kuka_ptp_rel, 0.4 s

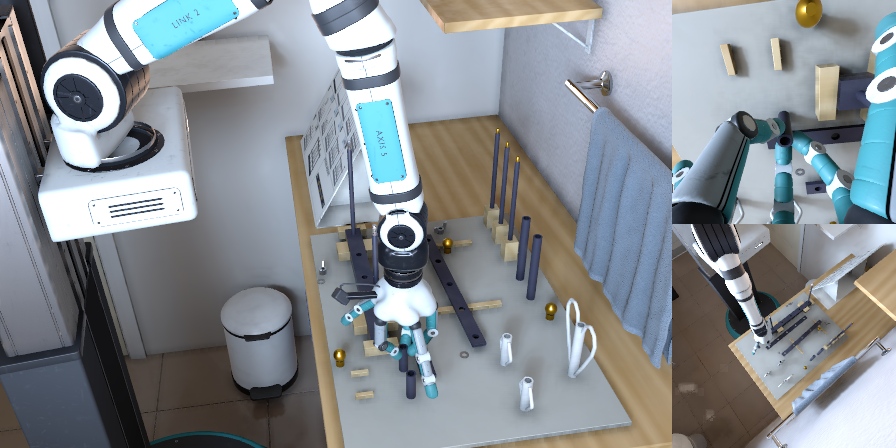R joints 21 55 115 0 10 -45, 453 -148 797, 0 0 -100, 91 41 0, 10, tips 0 -12 146, 108 -35 133, 8 11 146, -8 11 145, -106 -34 136. Torso joints 801. Camera 199 -989 1635, 15 82 -55, 97 -22 -6

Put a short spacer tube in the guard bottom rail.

PTP_REL {A1 0.04, A2 -6.25, A3 3.26, A4 -0.01, A5 2.97, A6 -0.03}
GRIP(0.0)
SET_thumb({thumb_x 0.0, thumb_y -3.5, thumb_z 2.8})
SET_index({index_x -6.4, index_y 2.1, index_z 4.3})
SET_middle({middle_x 0.7, middle_y 2.2, middle_z 1.3})
SET_ring({ring_x -1.0, ring_y 2.1, ring_z 1.5})
SET_little({little_x 5.4, little_y 1.4, little_z 3.5})
